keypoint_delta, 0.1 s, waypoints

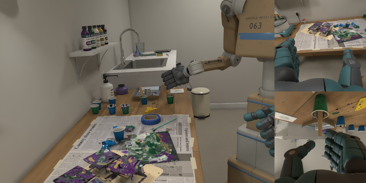R 184 401 1584, -54 43 72, -80 1 -60, 33, tips 0 -31 180, 43 28 183, 14 28 183, -14 28 183, -43 28 183. L 349 337 674, -90 42 10, 15 9 98, 156, tips 0 97 180, 43 -93 183, 14 -93 183, -14 -93 183, -43 -93 183. Camera 1323, -2 28 96, 100 9 0

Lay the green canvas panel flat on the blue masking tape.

R511464484505499503497500498t500500500i500500500m500500500r500500500l500499501 L500500500499500500500499500
